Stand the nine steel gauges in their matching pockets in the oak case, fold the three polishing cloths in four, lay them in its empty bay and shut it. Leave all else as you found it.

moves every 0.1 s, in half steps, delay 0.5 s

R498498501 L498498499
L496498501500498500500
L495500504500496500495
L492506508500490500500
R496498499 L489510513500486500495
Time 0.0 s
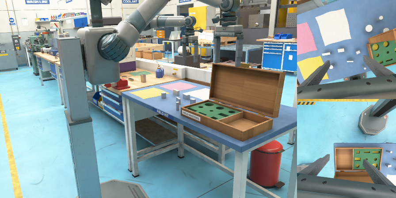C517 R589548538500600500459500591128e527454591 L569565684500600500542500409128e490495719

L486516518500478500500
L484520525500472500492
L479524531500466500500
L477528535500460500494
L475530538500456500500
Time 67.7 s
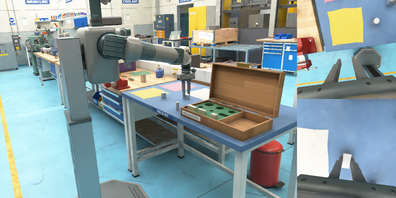C517 R563631694500600499408500460030e536545616 L454579731499600500554500416040e374520757

R493394446
R492420411500494500500
R490448387e575466386
R487470369501492502500e572478370
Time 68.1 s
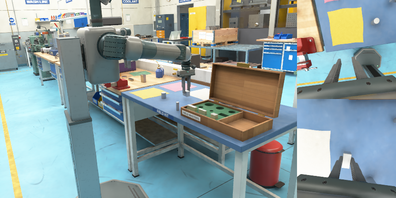C517 R563619694501600500408500460030e540538613 L454579731500600500554500416040e374520757

R485482363501492502500e564480370
R485488361499490502500
R485490361499492502500
R491490361498492501500
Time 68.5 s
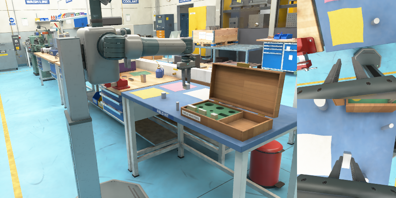C517 R562608682501600500410501457030e550529600 L454579730500600500554500416040e374520757

R499492359500492500500
R514494363e525496371
R531496365e518496377
R548496371499496502500e512490385
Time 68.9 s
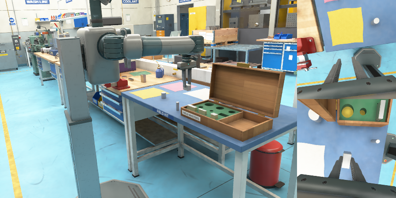C517 R561607664501600500411501454030e560526579 L454579730500600500554500416040e373520756

R557498374
R562496379498496501500
R565494381
R567494380
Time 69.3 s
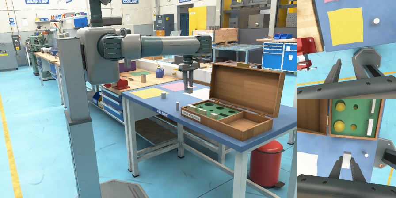C517 R562606643501600501413501451030e564525559 L454578730500600500554500416040e373520756

R569494380500498500500e490498401
R567496380e486496404
R569496380500498500500e485494407
R567496380499498498500e482496412 Le507502502
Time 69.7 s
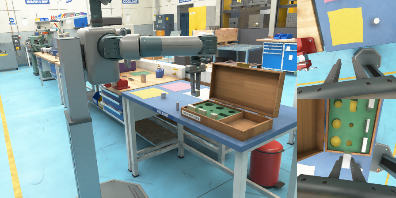C517 R571606625500600500414500449030e565525541 L454579730500600500554500416040e373520756

R567496380499498498500e478496413
R567492382499498498500e479494423
R566498384e476498426
R557514397500498500500e480508443
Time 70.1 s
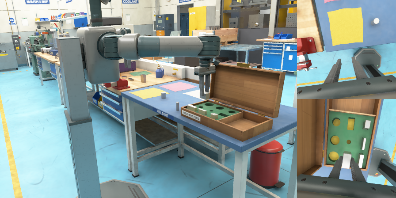C517 R582606607500600500414500448030e563524525 L454579730500600500554500416040e373519756

R547532415e485516459
R530552444e490528478
R516558469e496530495
R505550488e502524508
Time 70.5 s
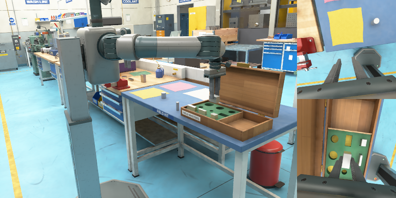C517 R594606587501600500415500447030e559524511 L454579730499600500554500416040e373520756

R499538496
hold
R498506499
hold
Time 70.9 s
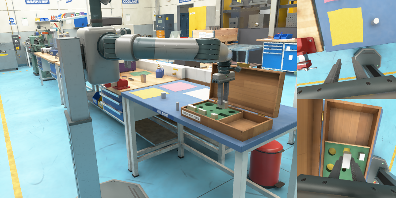C517 R599613578500600500415500447030e557527506 L454578730500600500554500416040e373520756

hold
hold
hold
hold
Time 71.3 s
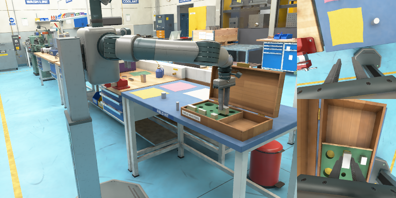C517 R599618578500600500415500447030e557529506 L454579730499600500554500416040e373520756

hold
R496494501
hold
hold
R498494501
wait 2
R498498501
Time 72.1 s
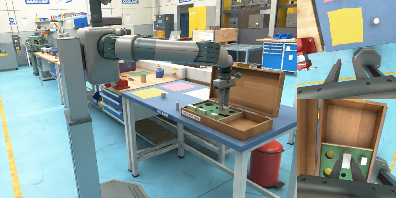C517 R599619578500600500415500447030e557529506 L454579730499600500554500416040e373520756

R498502501
R500506500
R500508500
R499508498
R498508499
R498508499
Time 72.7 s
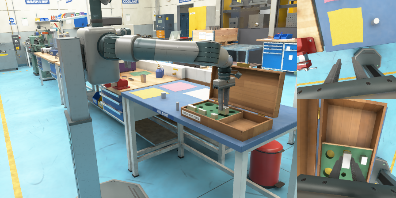C517 R599619578500600500415500447030e557529507 L454579730499600500554500416040e373520756

R498508499
R498510499
R498510499
R499508498
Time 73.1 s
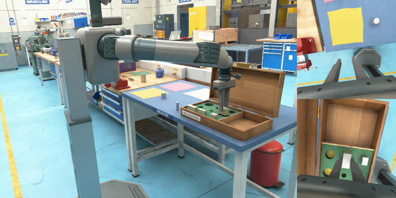C517 R599621578500600500415500447030e558530507 L454579730499600500554500416040e373520756

R499508498
R499508498
R498508499
R498508499
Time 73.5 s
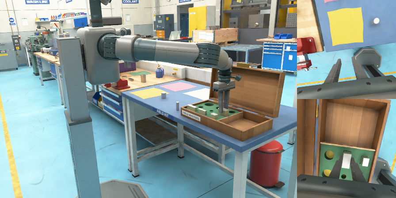C517 R599623578500600500415500447030e558531508 L454579730499600500554500416040e373520756

R498508499
R498508499
hold
R498496499
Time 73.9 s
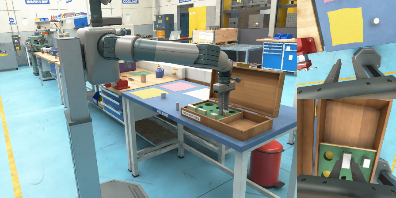C517 R599625578500600500415500447030e558533508 L454579730499600500554500416040e373520756

hold
hold
hold
hold
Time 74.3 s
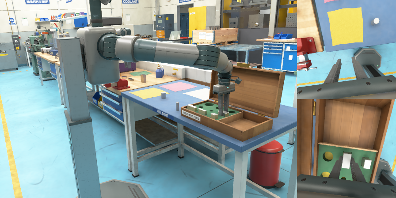C517 R599626578500600500415500447030e558533508 L454578730500600500554500416040e373520756

hold
R498496499500500500510
R498498499500500500508
hold
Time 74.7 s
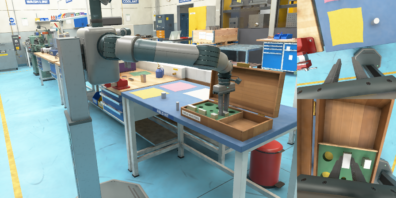C517 R599626578500600500415500447030e558533508 L454579730499600500554500416040e373520756

hold
hold
hold
hold
hold
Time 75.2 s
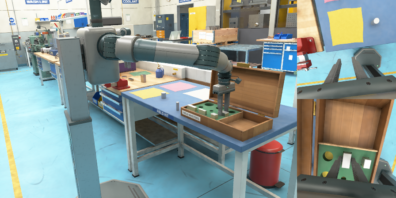C517 R599626578500600500415500447038e558533508 L454579730500600500554500416040e373520756

R499490498
R499480498
R499462498
R498446499
R496426501
R490412509
R475414532
R458426557e512466528
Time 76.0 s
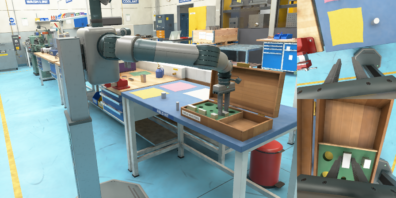C517 R599625578500600500415500447038e558532508 L454579730499600500554500416040e373520756

R442450582e521472552
R431470598e521486563
R425488604e524494574
R423494604 Le504496501
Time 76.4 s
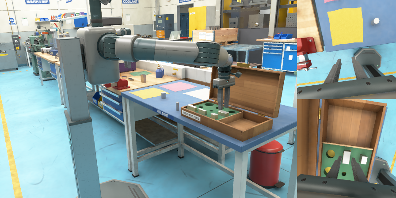C517 R598612580501600500415500447038e557527506 L454579730499600500554500416040e373520756

R423498604e521500583
R423498604
R421500607
R423500606
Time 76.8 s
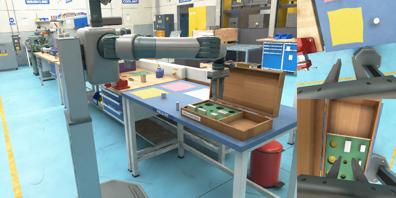C517 R590606591501600500415500447038e560524514 L454579730499600500554500416040e373520756

R424498608
R421498607
R421498607e504502607
R423498604
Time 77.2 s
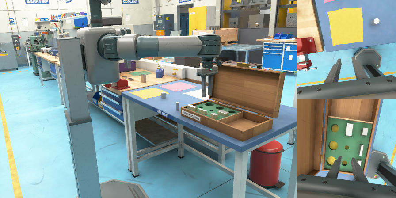C517 R579606608501600499415500447038e563524527 L454579730499600500554500416040e373520756

R423498606
R426496607502504499503
R426498609504512501500
R431498610504522501506
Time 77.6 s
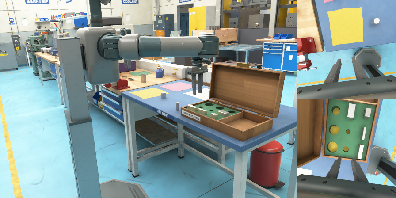C517 R567606625501600499415500447038e565525543 L454579731499600500554500416040e373520756

R431500610506532500500
R433500612509538502504e473512607
R436500613511542501500e470508604
R438498614511544501504
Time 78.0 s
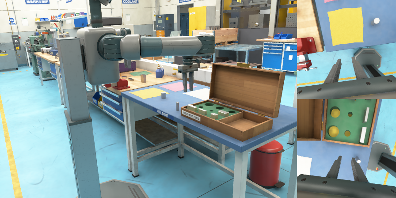C517 R554606644501600500414500448041e564526560 L454579731499600500554500416040e373521756

R438500614511544501500
R438498614511544501504
R438500614511544501500
R438500613511546501504
